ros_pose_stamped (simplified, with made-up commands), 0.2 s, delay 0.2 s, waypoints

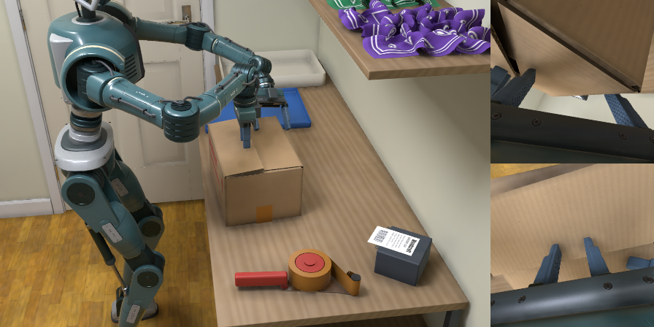R 447 -209 996, 1 1 -100, -4 100 1, 36. L 547 -99 977, 7 -73 -68, 92 31 -23, 105. Base. Camera 259 -1674 1828, 11 84 -53, 99 -14 -1
right_pose: {position: {x: 0.4471, y: -0.2095, z: 0.9962}, orientation: {x: -0.020, y: 1.000, z: 0.003, w: 0.003}}
right_gripper: {position: 0.0355}
left_pose: {position: {x: 0.5474, y: -0.0990, z: 0.9767}, orientation: {x: 0.498, y: 0.770, z: -0.313, w: 0.249}}
left_gripper: {position: 0.1049}
base: {forward: 0.0000, left: 0.0000, turn_left: 0.000}

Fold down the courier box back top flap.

right_pose: {position: {x: 0.4478, y: -0.2104, z: 0.9850}, orientation: {x: -0.019, y: 1.000, z: 0.003, w: 0.001}}
right_gripper: {position: 0.0358}
left_pose: {position: {x: 0.5479, y: -0.0977, z: 0.9627}, orientation: {x: 0.508, y: 0.771, z: -0.289, w: 0.253}}
left_gripper: {position: 0.1042}
base: {forward: 0.0001, left: -0.0002, turn_left: 0.000}
